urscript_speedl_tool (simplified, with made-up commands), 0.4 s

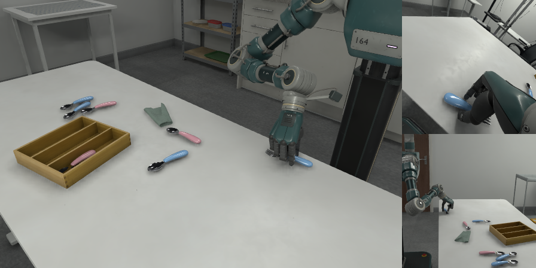R 256 521 709, 14 99 -4, -52 4 -85, 24, tips 15 7 124, 17 49 125, 6 44 74, -10 40 67, -22 39 60. Camera 535, 0 52 85, 100 -1 0

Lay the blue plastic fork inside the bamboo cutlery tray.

speedl(in_tool([0.001, -0.012, -0.013, 0.00, 0.00, 0.00]), a=5)
rq_move(190)
set_thumb([0.000, 0.000, 0.000])
set_index([0.000, 0.000, 0.000])
set_middle([0.000, 0.000, 0.000])
set_ring([0.000, 0.000, 0.000])
set_little([0.000, 0.000, 0.000])
